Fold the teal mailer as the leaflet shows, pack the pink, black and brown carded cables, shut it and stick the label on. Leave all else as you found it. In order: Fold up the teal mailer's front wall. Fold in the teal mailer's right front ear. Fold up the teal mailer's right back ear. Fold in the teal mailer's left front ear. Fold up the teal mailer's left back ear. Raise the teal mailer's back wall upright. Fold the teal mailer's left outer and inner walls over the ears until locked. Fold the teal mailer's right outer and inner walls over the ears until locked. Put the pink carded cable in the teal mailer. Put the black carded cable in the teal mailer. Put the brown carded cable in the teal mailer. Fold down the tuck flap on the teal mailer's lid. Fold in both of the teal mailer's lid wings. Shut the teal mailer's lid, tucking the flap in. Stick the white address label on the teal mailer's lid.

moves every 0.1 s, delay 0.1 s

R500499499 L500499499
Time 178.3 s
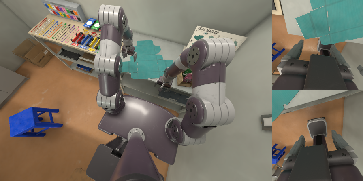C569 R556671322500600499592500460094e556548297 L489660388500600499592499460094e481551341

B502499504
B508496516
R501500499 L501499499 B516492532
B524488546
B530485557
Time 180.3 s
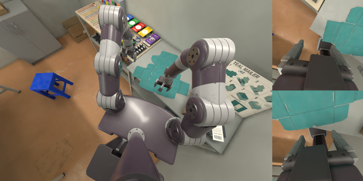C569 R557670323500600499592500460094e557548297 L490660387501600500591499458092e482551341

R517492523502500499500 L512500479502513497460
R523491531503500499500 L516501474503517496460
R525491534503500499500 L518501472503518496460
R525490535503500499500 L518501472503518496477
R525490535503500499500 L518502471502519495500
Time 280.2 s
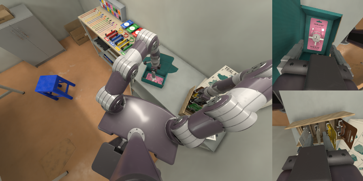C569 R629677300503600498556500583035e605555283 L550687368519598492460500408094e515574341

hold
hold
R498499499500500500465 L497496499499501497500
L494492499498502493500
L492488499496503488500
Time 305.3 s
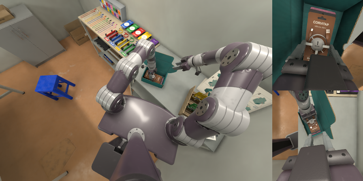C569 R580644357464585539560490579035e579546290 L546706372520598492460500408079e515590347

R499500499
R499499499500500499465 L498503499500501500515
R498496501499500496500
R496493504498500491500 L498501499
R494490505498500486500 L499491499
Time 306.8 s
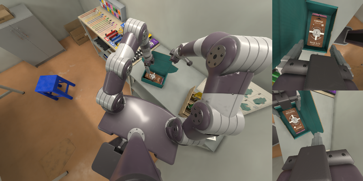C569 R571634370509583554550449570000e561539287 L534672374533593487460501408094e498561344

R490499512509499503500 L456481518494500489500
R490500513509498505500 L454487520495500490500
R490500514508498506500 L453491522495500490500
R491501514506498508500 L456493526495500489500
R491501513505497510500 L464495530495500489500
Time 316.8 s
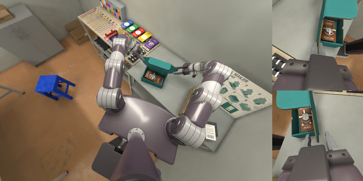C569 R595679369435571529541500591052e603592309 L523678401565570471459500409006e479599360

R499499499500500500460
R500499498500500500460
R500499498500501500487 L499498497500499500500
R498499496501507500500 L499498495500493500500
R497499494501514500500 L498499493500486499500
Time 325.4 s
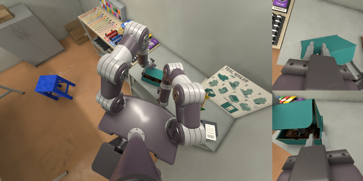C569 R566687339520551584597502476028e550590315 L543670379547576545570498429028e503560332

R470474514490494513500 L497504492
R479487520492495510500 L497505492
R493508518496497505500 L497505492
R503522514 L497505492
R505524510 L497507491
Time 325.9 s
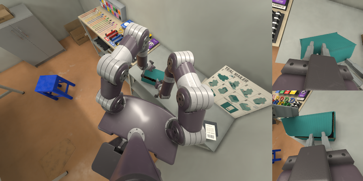C569 R556682347505563578597515482028e552580315 L542672375547576545570498429028e504562332

R503520505 L496510488
R501516501 L495512487
R500512498 L494515487
R499508497 L494518486
R499503491 L495520487
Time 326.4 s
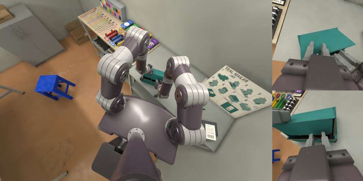C569 R557692348505563578597515482028e553588317 L539679369547576545570498429028e505567333

R499497480 L495520489
R504491473 L496520490
R513488472 L497520492
R520486479502502501500 L498519494
R522484489505505505500 L499517496
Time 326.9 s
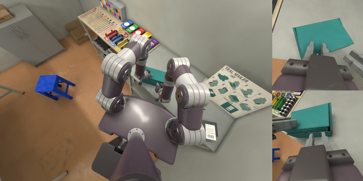C569 R561689337505563578597515482028e559587315 L537690365547576545570498429028e508577335

R525482495507509508500 L500513497
R528479498508511510500 L500509498
R530478497509512511500 L499505499
R530477497510512511500
R530477497510512511500 L499496498499500500500
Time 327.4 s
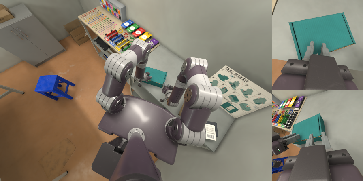C569 R575678335510553584588534468028e577584311 L537695364547576545570499429028e508582336

R530478498510512511500 L499487497
R530478497509512511500 L499480497
R531478495509512511500 L498479497
R531480493510512511500 L498483501501504501500
R531481492510512510500e527496486 L499489508502512503500e495493500
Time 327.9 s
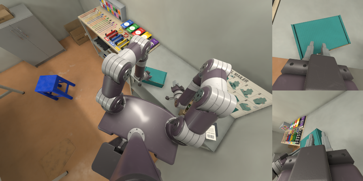C569 R591667334520540589570558458028e593579302 L536688363547576544570498428028e506573335

R531483490509512510500 L500494513503517504500
R532485489509513511500 L499496515503519504500
R532487487509512511500 L498496514503519503500
R531488484509512510500 L499495514504519503500
R531489482510512510500 L500495513504519504500
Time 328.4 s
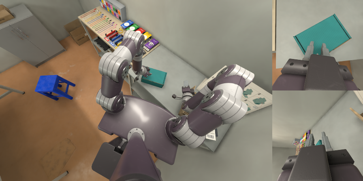C569 R608659328533531589546577457028e607577291 L536685370555578532543506410028e498572340

R531491482510512511500 L500495513503518504500
R532493481509512511500 L499495513503518504500
R531493481509513511500 L499495514504519504500
R530492481509513511500 L499496514504519504500
R530492480509512510500 L499496514503519504500
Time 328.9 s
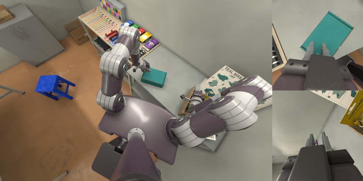C569 R625655318548523585519591464028e616576278 L536683378558580517508515401028e494572346

R530493480509512510500 L499495513503519504500
R531493481509512511500 L499495513503518504500
R531492481509512511500 L499496512503516504500
R531492480509513511500 L499497509503513503500
R528493474508510508500 L499498505502508502500
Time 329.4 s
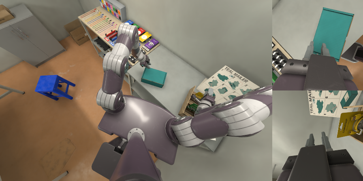C569 R642652308561521576493598479028e621572268 L536681385555584502475519405028e493573351

R524497463505504502500
R523500455502501498500
R522501452502500498500 L500498498500500500500
R520502452502500498500
R518503452502500498500 L499500499
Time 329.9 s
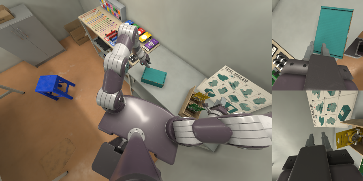C569 R656651287565516574489599488028e627574240 L536681387554584501470520407028e493573351

R513506453502500498500
R508509452502500497500
R502513452502500498500
R496516453502500498500
R489519454502499498500
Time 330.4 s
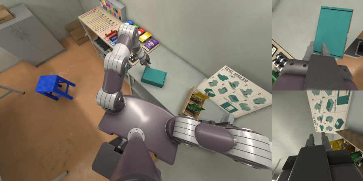C569 R661657261565510575493599492028e624583214 L536681386554584500470520407028e493573351

R484521456502499498500 L498499500
R482523458502500498500
R482523459502500498500
R482525460502500498500
R483527461502500498500
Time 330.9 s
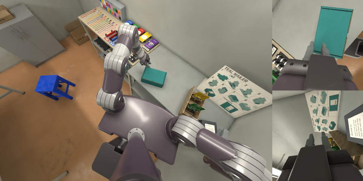C569 R652669238564504576498600497028e612600192 L536681387554584500470520407028e493573352

R485530464502500499500
R487535467502500499500
R489540473
R492544480
R495541486
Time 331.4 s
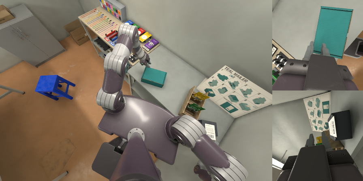C569 R645688220564499577501600501028e601624184 L536681387554584501470520407028e493573352

R497532490
R498519494
R499508499
hold
hold
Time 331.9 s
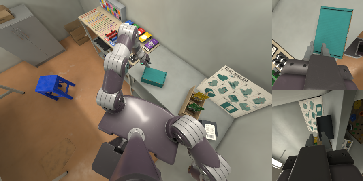C569 R644701216564499577500600500028e597634186 L536681387554584501470520407028e493573352

hold
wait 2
L499500501
R499499501
L498500501
hold
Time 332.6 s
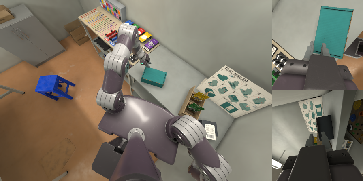C569 R644701217564500577500600500028e597634186 L536681387554584501470520407028e493574352

hold
R500498504
R502498509
R504498514
R506497517
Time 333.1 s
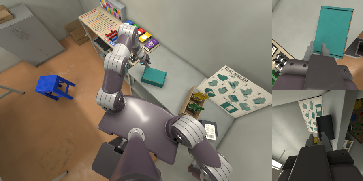C569 R645700219564500577500600500028e599633187 L536681387554584501470520407028e493574352

R508497518
R510498516
R508499513
R505499508
R502499504
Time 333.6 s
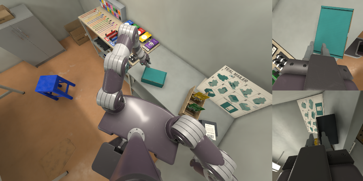C569 R649700227564500577500600500028e605632191 L536681387554584501470520407028e493574352

hold
hold
hold
hold
R499499500500500500472 L498499499500500500472
hold
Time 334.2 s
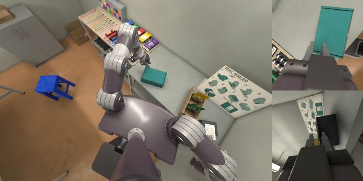C569 R650700228564500577500600500027e605632192 L536681387554584501470520407026e493574352

L497500499500499500500
R499498500 L496500498500498500500
R499495500 L496499498500497500500
R499490500 L496499499
R499484500 L496500499500498499500
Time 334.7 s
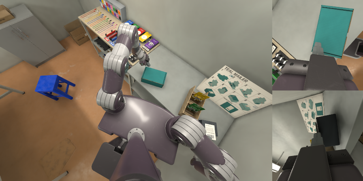C569 R650699228564500577500600500000e606630191 L535681386554584502473520406000e493573351

R499477500 L496500498500498499500
R500466506 L496499498500498500500
R502457513 L496499498500498500500
R503454519 L497500498500498500500
R504454522 L497500499
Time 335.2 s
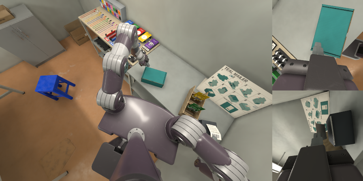C569 R651682232565501576499600500000e611611191 L534681385554584504477520405000e492572351

R507458528
R509463533
R511469538500500500500
R512474542499500500500
R513478544499500501500e523476540 Le500500499
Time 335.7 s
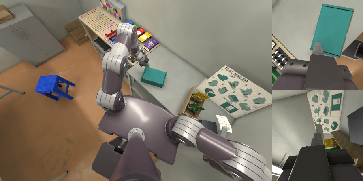C569 R657663249565502576499600499000e621591206 L533681385554584505477520405000e492572351

R512480545499500501500
R509482545498501501500
R505483546498501501500
R499485548498501502500
R493489549
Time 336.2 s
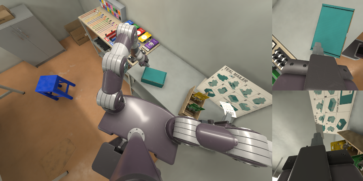C569 R662654273566507575496600494000e628580231 L533682385554584505477520405000e492572350

R487492547499500501500
R481495546498500502500
R476497544498501502500
R473498542498501502500
R472499542
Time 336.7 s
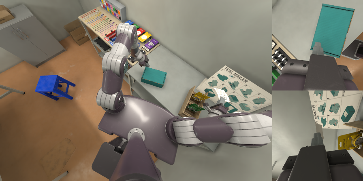C569 R654652298567513573491599490000e625576260 L533682385554584505477520405000e492572350

R471500541499500501500
R467501536499500501500
R461503531
R458505529
R458506529501500500500
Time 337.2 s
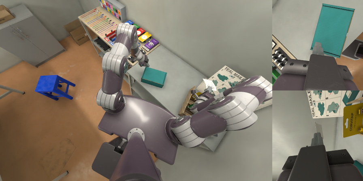C569 R637653318567516573490599488000e610578290 L533682385554584505477520405000e492572350

R458506528502501499500
R458506528
R457508527502502499500
R457510525502502498500
R456512522502502498500e434517524
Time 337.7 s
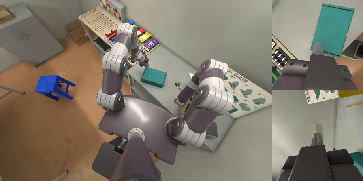C569 R615657333569512572491599491000e577585311 L533682385554584504477520405000e492572349

R456514520502502498500e435518519
R456516518502502498500
R456518516502501499500
R456519515502501499500
R457520514502502498500
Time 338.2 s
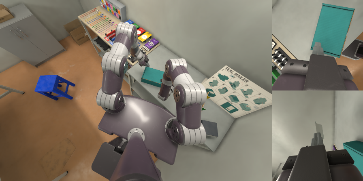C569 R592665344571507570495600495000e544595316 L533681384554584505477520405000e492571349

R457521513
R457521513501501499500
R458520513502501499500
R458520513502501499500
R458520513501501499500
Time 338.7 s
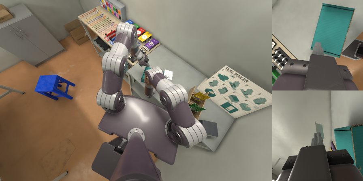C569 R568677352574501567499600499000e523609310 L534681385554584504477520405000e492571349

R459520513
R467516510500499500500
R477511507
R489505503
hold
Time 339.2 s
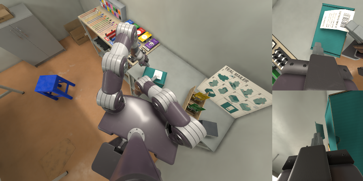C569 R551686358575499567501600500000e515619305 L534681385554584504477520405000e493571349

R501499499
hold
hold
hold
L501499498
R502499498 L502498497
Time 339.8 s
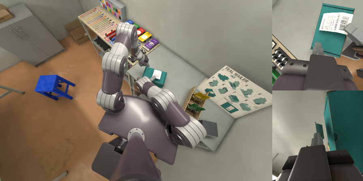C569 R551686358574500567500600500000e515619305 L534681385554584504477520405000e493571349

hold
hold
hold
R500500499 L500500499
R500504499e500505501 L500504499e500505503
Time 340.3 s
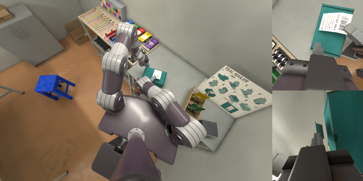C569 R551686358574500567500600500000e515619305 L534681384554584504477520405000e493571349

R501511499e500512501 L500511499e500511503
R501516499e500517500 L501516499e500517502
R501515499e500516500 L501515499e500516500
R500508499e500510501 L501509498e500511499
Re500503502 Le500503500
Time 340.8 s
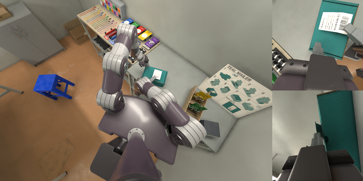C569 R551687358574500567500600500000e515620305 L534682384554584504477520405000e493572349

R500499498e499500501 Le500500501
Re501501499
Re501501500 Le499501500
hold
hold
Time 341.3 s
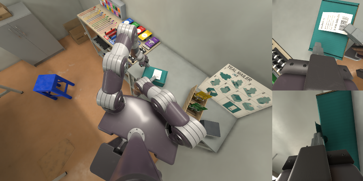C569 R551687358574500567500600500000e515620306 L534682384554584504477520405000e493572350

hold
L507499496
L514499493
L523499491
L529500489
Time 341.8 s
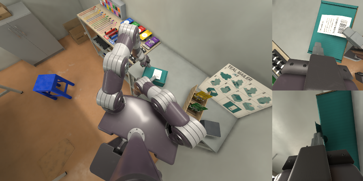C569 R551687358574500567500600500000e515619306 L540682382554584504477520405000e497572348

L532501488
L531502488500499500500
L527505489
L521508490
L512511494
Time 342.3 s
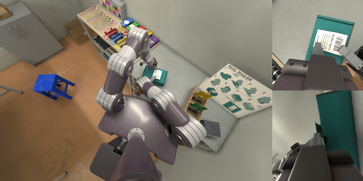C569 R551687358574500567500600500000e515620306 L554685377553585505478519404000e507574345

L504511498
L500510499
L500507499
hold
hold
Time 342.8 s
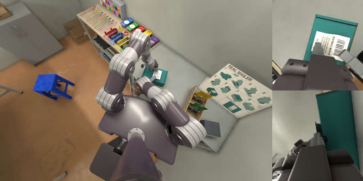C569 R551687358574500567500600500000e515620306 L555689377554584505478519404000e508579345

hold
R501497498500500500513
R501496498
hold
R500498497
